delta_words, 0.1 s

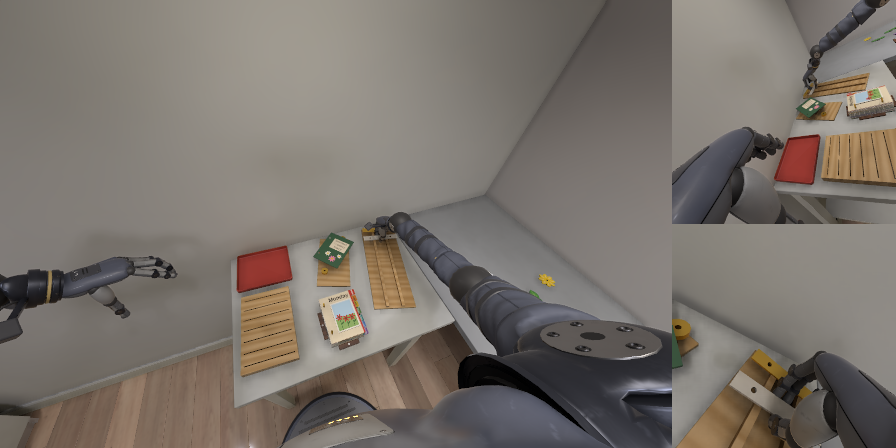R 187 741 609, -1 100 0, -11 0 99, 18, tips 15 29 124, 23 62 125, 7 62 126, -10 40 60, -22 41 54. L -435 490 234, 23 97 8, -64 21 -74, 96, tips 15 12 123, 21 -106 124, 4 -106 125, -13 -107 122, -28 -104 102. Base. Camera 771, 0 74 68, 100 0 0

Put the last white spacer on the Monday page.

R left 4 up 22 near 7 ccw 2 close 15t501507499i499496499m500496499r500501500l500500500 L right 0 B500500500
